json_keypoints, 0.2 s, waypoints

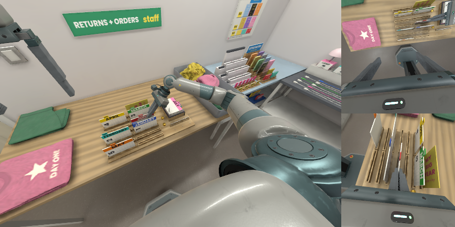R 615 -134 904, 1 62 -79, 100 -1 0, 2. L 461 154 1279, 0 0 -100, 0 -100 0, 128. Base. Camera 126 -37 1462, 59 -31 -75, -46 -89 0
{"right": {"points": [614.0, -207.8, 998.8, 603.7, -133.7, 904.4, 626.0, -134.0, 904.4]}, "left": {"points": [461.8, 154.2, 1399.3, 461.5, 80.4, 1279.2, 461.4, 228.4, 1279.3]}, "base": [0.0, 0.0, 0.000]}

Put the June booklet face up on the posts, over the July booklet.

{"right": {"points": [613.8, -208.3, 1024.3, 603.7, -134.1, 930.0, 624.0, -134.4, 929.8]}, "left": {"points": [461.6, 154.4, 1399.3, 461.4, 80.6, 1279.2, 461.4, 228.6, 1279.4]}}
